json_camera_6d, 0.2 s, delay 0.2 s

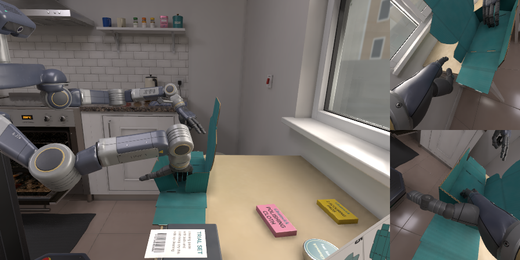R -69 208 774, -6 98 19, 1 -19 98, 96, tips 117 16 64, 21 130 107, 4 130 108, -13 131 105, -32 124 85. L -41 18 1162, 4 98 22, -73 -12 67, 50, tips 27 -83 87, 27 -143 97, 4 -153 102, -10 -37 59, -21 -38 54. Base. Camera 1231, 1 -97 -26
{"right": {"position": [-0.069, 0.208, 0.774], "rotation": [-0.998, -0.066, 0.000, 0.013, -0.185, 0.983], "gripper": 0.096, "thumb": [0.117, 0.016, 0.064], "index": [0.021, 0.130, 0.107], "middle": [0.004, 0.130, 0.108], "ring": [-0.013, 0.131, 0.105], "little": [-0.032, 0.124, 0.085]}, "left": {"position": [-0.041, 0.018, 1.162], "rotation": [-0.681, 0.187, -0.708, -0.731, -0.119, 0.672], "gripper": 0.050, "thumb": [0.027, -0.083, 0.087], "index": [0.027, -0.143, 0.097], "middle": [0.004, -0.153, 0.102], "ring": [-0.010, -0.037, 0.059], "little": [-0.021, -0.038, 0.054]}, "base": [0.000, 0.000, 0.000]}

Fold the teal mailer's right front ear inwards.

{"right": {"position": [-0.069, 0.216, 0.776], "rotation": [-0.997, -0.071, -0.003, 0.012, -0.210, 0.978], "gripper": 0.096, "thumb": [0.117, 0.015, 0.064], "index": [0.021, 0.130, 0.107], "middle": [0.003, 0.126, 0.111], "ring": [-0.013, 0.131, 0.104], "little": [-0.030, 0.124, 0.085]}, "left": {"position": [-0.041, 0.019, 1.162], "rotation": [-0.681, 0.187, -0.708, -0.731, -0.119, 0.672], "gripper": 0.050, "thumb": [0.027, -0.083, 0.088], "index": [0.027, -0.143, 0.097], "middle": [0.004, -0.153, 0.102], "ring": [-0.010, -0.038, 0.059], "little": [-0.021, -0.038, 0.054]}, "base": [0.000, 0.000, 0.000]}
